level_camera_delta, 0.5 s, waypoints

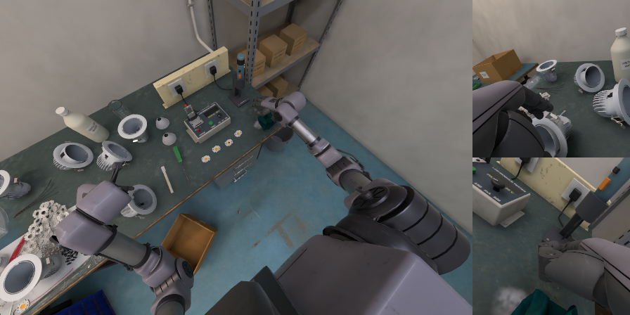R 149 708 514, -5 100 2, -62 -4 78, 41, tips 50 86 78, 29 133 108, 5 152 103, -20 145 97, -44 123 85. L -419 530 92, -15 96 24, 99 14 6, 96, tips 15 12 123, 26 -105 124, 5 -106 125, -16 -106 122, -40 -102 103. Base. Camera 1526, 0 93 36, 100 0 0

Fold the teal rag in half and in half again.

R497531479537502536501t504504494i501507493m500501500r500500500l499502497 L500500500500500500500 B500500500
